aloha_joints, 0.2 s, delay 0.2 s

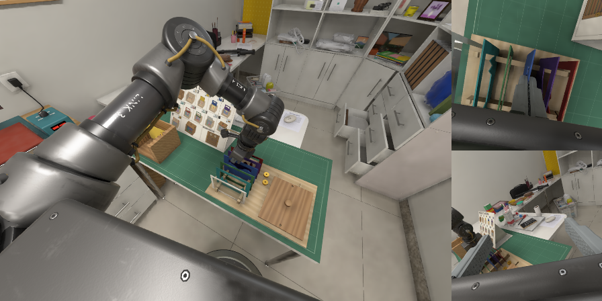R joints -39 57 65 132 -38 16 -88, 414 -438 383, 83 56 -7, 54 -83 -15, 110. L joints 107 -3 -126 96 -71 12 83, 506 112 131, 6 31 -95, 98 -19 0, 1. Torso joints 706. Base. Head 18 49. Camera 125 24 644, 62 20 -76, 31 -95 0
[1.872, -0.052, -2.192, 1.673, -1.239, 0.210, 1.442, 0.01, -0.676, 0.996, 1.132, 2.306, -0.659, 0.287, -1.543, 1.00, 0.706, 0.000, 0.000, 0.000, 0.317, 0.861]

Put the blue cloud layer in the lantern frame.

[2.040, 0.100, -2.166, 1.776, -1.279, 0.301, 1.345, 0.00, -0.675, 0.999, 1.130, 2.306, -0.658, 0.284, -1.542, 1.00, 0.705, 0.000, 0.000, 0.000, 0.316, 0.861]
